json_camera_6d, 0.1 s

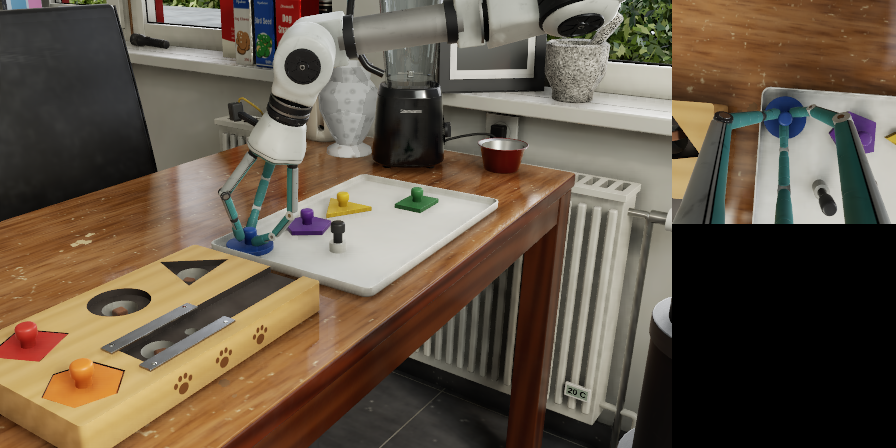R -132 16 1098, -32 81 50, 84 -1 55, 15, tips 0 -12 198, 13 8 199, -12 7 198. Base. Camera 430, 0 -94 -35
{"arm": {"position": [-0.132, 0.016, 1.098], "rotation": [-0.447, -0.590, 0.673, 0.837, -0.010, 0.548], "gripper": 0.015, "thumb": [0.000, -0.012, 0.198], "index": [0.013, 0.008, 0.199], "middle": [-0.012, 0.007, 0.198]}, "base": [0.000, 0.000, 0.000]}

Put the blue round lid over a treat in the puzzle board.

{"arm": {"position": [-0.133, 0.008, 1.095], "rotation": [-0.447, -0.590, 0.673, 0.837, -0.009, 0.548], "gripper": 0.000, "thumb": [0.000, -0.003, 0.196], "index": [-0.001, -0.001, 0.194], "middle": [0.000, 0.000, 0.194]}, "base": [0.000, 0.000, 0.000]}
